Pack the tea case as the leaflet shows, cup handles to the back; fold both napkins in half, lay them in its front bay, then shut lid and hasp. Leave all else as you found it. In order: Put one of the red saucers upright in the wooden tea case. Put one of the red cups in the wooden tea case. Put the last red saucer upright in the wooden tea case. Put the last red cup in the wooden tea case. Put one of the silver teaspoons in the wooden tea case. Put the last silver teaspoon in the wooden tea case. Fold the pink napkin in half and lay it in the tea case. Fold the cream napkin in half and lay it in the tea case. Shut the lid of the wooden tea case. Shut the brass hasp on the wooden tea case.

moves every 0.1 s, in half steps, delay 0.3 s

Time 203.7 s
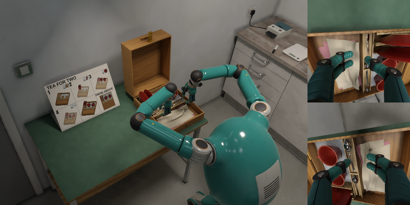C545 R570830601487597521550525417034t500474645i512525646m488525647e647782613 L530832572487597521449475583025t500522646i512480647m488480646e496777497

R491480536503552526500t500494500i500507500m500507500 L469468500519540535500t500507500m500493500
R489478539503554528500 L462466503520542537500t500511500i500489500m500489500
R490478543503556528500t500493500i500507500m500507500 L451460512518542537500i500491500
R490478545503556528500 L437452523518540537500
R490478543502554530500t500495500i500505500m500505500 L427450533519538535500e489492445
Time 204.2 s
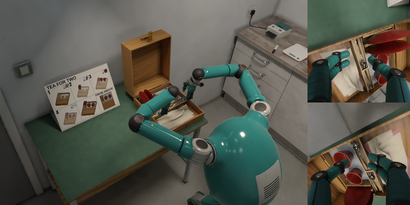C545 R568826609478593529510532406045t500468645i512531647m488531647e651782614 L523825572472587540484455588044t500531646i512470647m488470646e494773488

R490478541496552533500e513500502 L422450538519538535500e492492447
R492480540491548536500e521502502 L422450540517536533500e495494452
R494482540488544541500 L423452544514534532500
R493484538486542544500 L421456546514534530500
R491480538484542544500 L419454546516532527500
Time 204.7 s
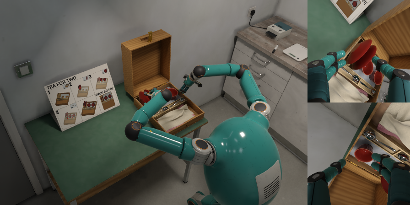C545 R565819621470586542453525415059t500462645i512537646m488537647e654782614 L504811580464567565534444576060t500539646i512462647m488463646e491771474

R492480540484542544500 L420456548516532527500
R494480540486542544500 L421460552516532527500
R493482536487538539500 L428466549513530526500e501502514
R494486530488532533500 L443472540512526522500e503494516
R495488525491526528500 L452476536512524520500e504492522
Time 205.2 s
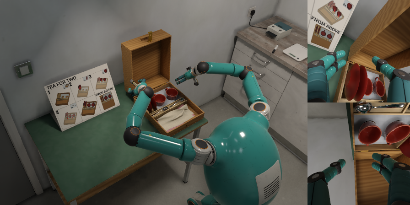C545 R563814632455577546420488441059t500461645i512538646m488538647e661787615 L482798593472548583570450552060t500539646i512462647m488463646e490773471

R496490523492524524500 L454480534510522520500
R496490521492524522500 L458478533510520520500
R494492520492522522500e498506500 L460484532510520520500e497552537
R494490520492520524500e500510500 L460482532510520520500e499568547
R496490521492520522500 L461484532510520518500e507562558
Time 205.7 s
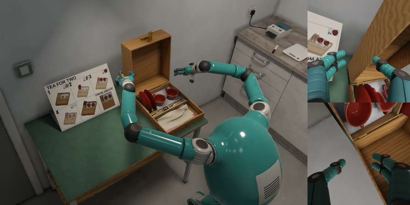C545 R561810640448567552415459468059t500461645i512538646m488538647e663790615 L467791604484534593588463528060t500539646i512462647m488463646e491774478

R496490523486518523500 L467482531510518518500e515550564
R496488523482514524500 L472486532510518518500
R496488521482514524500 L472486532510518518500
R493488528477516529500 L490490533507514515500
R493484536469518537500 L515496534
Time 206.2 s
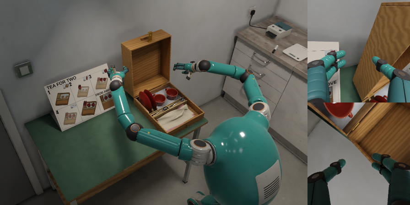C545 R559807646444561555422438489059t500461645i512538646m488538647e663793615 L457786613497524597597477509060t500539646i512462647m488463646e494789494

R494482540461520542500 L522498526
R492480542462520546500
R492480542462520546500 L502500502
R492482540462520544500
R492482540462520544500e495522497
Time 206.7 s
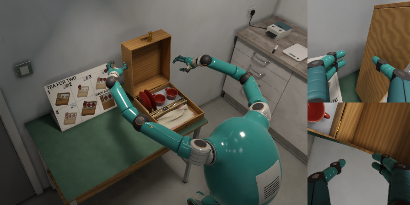C545 R557802655433556549447418522059t500461645i512538646m488538647e664799615 L458784621503520598599484500060t500539646i512462647m488463646e499788505

R492484540462520544500e495520497
R491484538462520544500
R491484536462520544500
R491482538457518541500
R490480545450510536500
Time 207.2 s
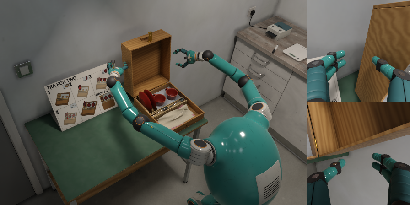C545 R554796666421542544491420560059t500461645i512538646m488538647e662805614 L458784621503520598599484500060t500539646i512462647m488463646e499788505

R489478547447504533500
R489480545447502529500
R490480541447502529500
R491482536447504531500
R488486533449504529500
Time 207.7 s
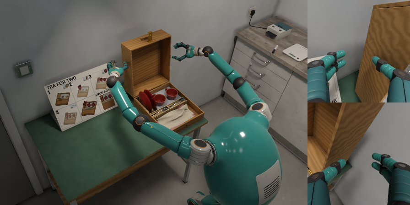C545 R551790678412532536521459589059t500461645i512538646m488538647e651805613 L458784621503520598599484500060t500539646i512462647m488463646e499788505

R485486527452502526500
R476488513465502519500
R464494493484502509500
R467496486
hold
